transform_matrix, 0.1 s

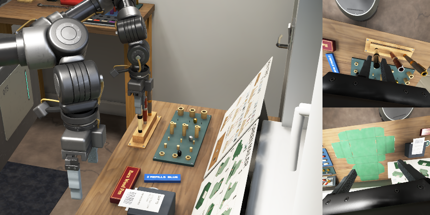R 458 -425 383, 0 0 -100, 0 100 0, 110. L 439 277 134, 0 0 -100, 13 99 0, 25. Base. Camera 726 -1231 1022, -12 86 -50, 99 14 1
right matrix: -1.000 0.001 0.002 0.458 0.001 1.000 -0.003 -0.425 -0.002 -0.003 -1.000 0.383; gripper: 0.110
left matrix: -0.991 0.131 0.005 0.439 0.131 0.991 -0.005 0.277 -0.005 -0.004 -1.000 0.134; gripper: 0.025
base: 0.000 0.000 0.000

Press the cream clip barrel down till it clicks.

right matrix: -1.000 0.001 0.002 0.458 0.001 1.000 -0.002 -0.425 -0.002 -0.002 -1.000 0.383
left matrix: -0.991 0.131 0.004 0.440 0.131 0.991 -0.004 0.277 -0.005 -0.004 -1.000 0.142
